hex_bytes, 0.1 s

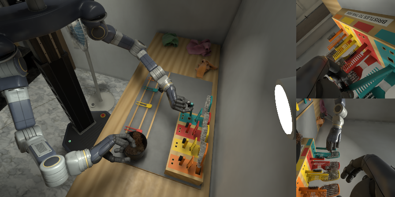R -45 599 235, 88 47 -10, 29 -35 89, 34, tips 15 22 124, 23 71 125, 6 71 125, -10 41 66, -21 39 60. L 232 660 489, 94 8 -32, 33 -21 92, 6, tips 15 -36 125, 23 -57 125, 5 -57 125, -10 -40 66, -22 -39 60. Base. Camera 850, 3 78 63, 100 -4 0

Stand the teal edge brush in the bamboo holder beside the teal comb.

8008077FC800800800A498008008008008008008008008008008008008008008008077F98027F87E980DFFF800800800800800800800800800800800800800800800800800800
